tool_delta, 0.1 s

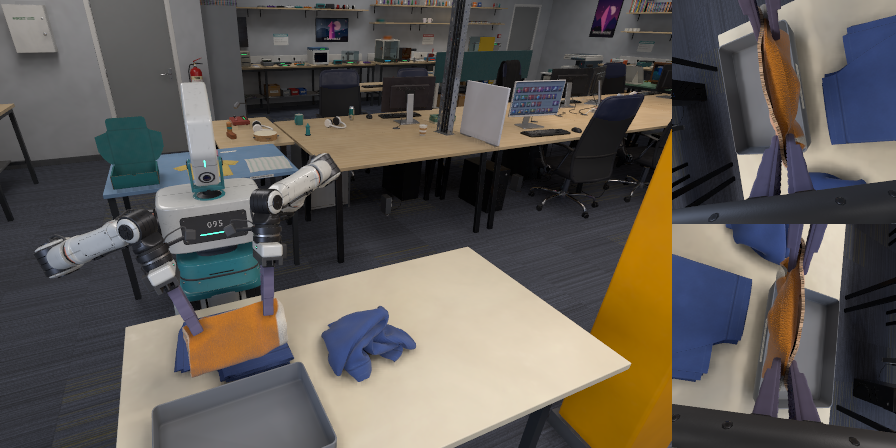R -312 620 688, 40 90 -19, 36 -34 -87, 11. L -160 619 752, 0 93 -37, -36 34 87, 8. Base. Camera 1635, 0 46 89, 100 -1 0

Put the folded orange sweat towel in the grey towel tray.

R492525512493500498496 L502476515507500500492 B500500500
